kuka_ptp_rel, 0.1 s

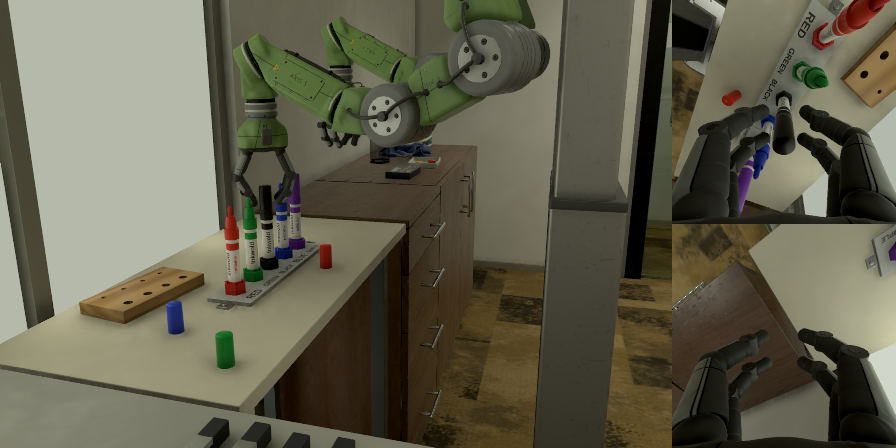R joints 23 -25 91 48 117 151 34, 442 -351 205, 0 0 -100, 50 87 0, 31, tips 19 -24 147, 18 24 146, -18 23 147, -18 -23 146. L joints -17 -22 72 63 61 -149 -72, 448 84 152, 0 0 -100, 87 50 0, 33, tips 19 24 147, 18 -24 147, -18 -25 147, -18 25 147. Torso joints 788. Base. Camera -64 1125 398, 33 -91 -25, -94 -33 -2

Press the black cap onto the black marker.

R: PTP_REL {A1 0.00, A2 -0.06, A3 0.05, A4 0.03, A5 -0.02, A6 0.02, A7 -0.01}
R: GRIP(31.3)
L: PTP_REL {A1 -0.22, A2 1.11, A3 -3.06, A4 0.77, A5 -2.02, A6 2.56, A7 -1.80}
